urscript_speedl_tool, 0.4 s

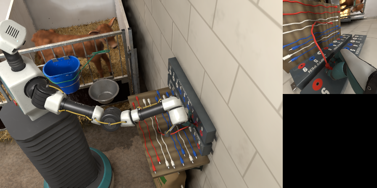R 205 1138 805, 70 71 1, -37 35 86, 6, tips 16 34 124, 15 64 126, 7 45 62, -10 43 55, -22 42 51. Base. Camera 1350, -4 74 67, 100 5 0

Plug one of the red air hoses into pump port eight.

speedl(in_tool([0.032, 0.014, -0.031, 0.18, 0.04, 0.20]), a=5)
rq_move(231)
set_thumb([0.000, -0.004, 0.000])
set_index([0.000, -0.003, 0.000])
set_middle([0.000, -0.001, 0.014])
set_ring([0.000, -0.003, 0.010])
set_little([0.000, -0.004, 0.008])
set_base([0.001, 0.000, 0.001])
